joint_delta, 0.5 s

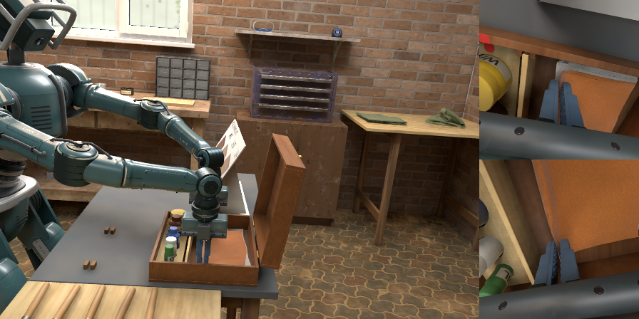R joints 76 16 -85 43 -100 81 108, 617 -176 839, 0 0 -100, 99 16 0, 6. L joints 82 0 -103 42 -86 75 -39, 585 30 838, 0 0 -100, 99 15 0, 5. Torso joints 394. Base. Camera 798 -1169 1404, -10 95 -28, 99 13 7

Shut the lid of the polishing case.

R510510503519502511508516 L511507503515502508507517 B500500500
